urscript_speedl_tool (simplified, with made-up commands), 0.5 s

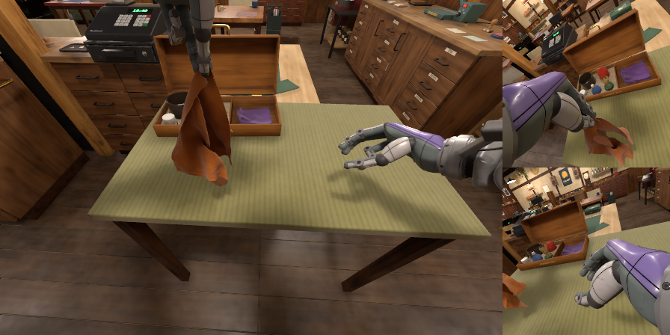R 199 274 280, -78 62 12, 16 0 99, 30, tips 15 24 125, 24 69 126, 6 70 125, -10 40 66. L -77 116 322, 0 100 0, 40 0 -92, 0, tips 15 -38 125, 24 -48 125, 7 -49 125, -10 -43 56. Base. Head 3 48. Camera 440, 0 74 67, 100 0 0

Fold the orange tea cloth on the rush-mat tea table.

right: speedl(in_tool([0.000, 0.000, 0.000, 0.00, 0.00, 0.00]), a=5)
right: rq_move(174)
right: set_thumb([0.000, 0.000, 0.000])
right: set_index([0.000, 0.000, 0.000])
right: set_middle([0.000, 0.000, 0.000])
right: set_ring([0.000, 0.000, 0.000])
left: speedl(in_tool([0.127, 0.055, -0.076, 0.00, 0.01, -0.33]), a=5)
left: rq_move(255)
left: set_thumb([0.000, 0.000, 0.000])
left: set_index([0.000, 0.000, 0.000])
left: set_middle([0.000, 0.000, 0.000])
left: set_ring([0.000, 0.000, 0.000])
set_base([0.000, 0.000, 0.000])
set_head([0.00, 0.00])
